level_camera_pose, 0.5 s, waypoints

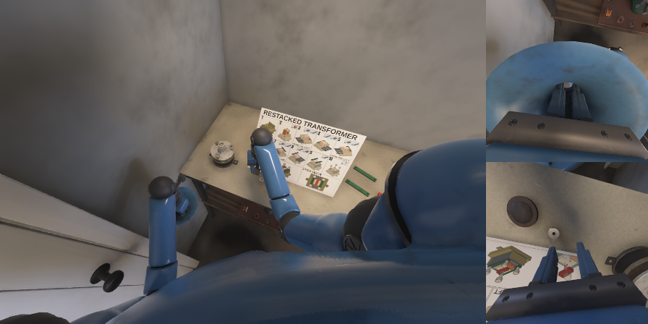R 66 732 429, 0 100 0, -100 0 -1, 36. L -248 745 240, 0 100 0, 92 0 -40, 13. Base. Head -17 57. Camera 798, 0 84 54, 100 0 0
R516683357500600500400500499036 L438686310500600500592500460013 B500500500 E500500

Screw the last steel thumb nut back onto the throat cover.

R522688351499600500413500450036 L438686310500600500592500460018
